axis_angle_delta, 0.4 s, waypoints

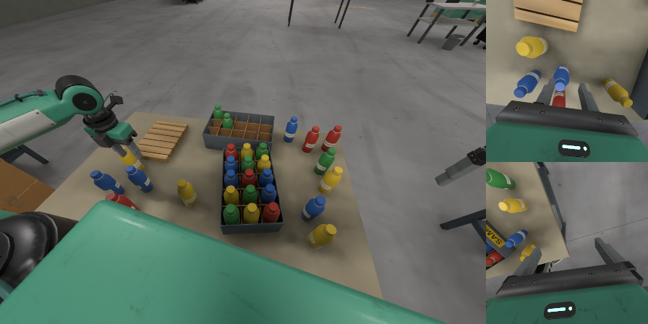R 431 -383 298, 0 0 -100, 0 -100 0, 110. L 346 491 182, 1 -1 -100, 13 -99 1, 48. Base. Head 18 51. Camera 124 24 589, 59 19 -78, 31 -95 0

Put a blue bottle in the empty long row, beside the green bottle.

right position: 0.1 -0.1 -0.1; rotation: 0.19 -0.98 -0.03 0.1
left position: -2.6 1.5 -1.0; rotation: 0.30 0.93 0.21 1.1
base: 0.0 -0.1 0.0
head: -0.2 0.0
